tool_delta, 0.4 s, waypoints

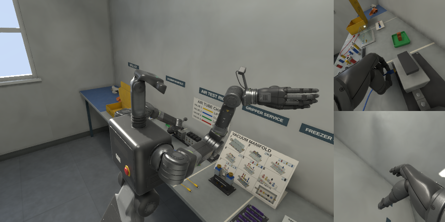R 475 193 630, 99 -11 10, 8 -21 -97, 96, tips 15 -12 123, 21 106 124, 4 106 125, -13 107 122, -28 104 102. L 99 887 1435, 23 95 19, 63 0 -78, 0, tips 13 -38 106, 18 -57 109, 7 -45 63, -10 -44 55, -22 -43 50. Base. Camera 924, 1 41 91, 100 -3 0

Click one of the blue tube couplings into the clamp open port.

R499499502500500500500 L515506501499501501500t510473479i507529476m500500500r499500499l500500500 B500500500
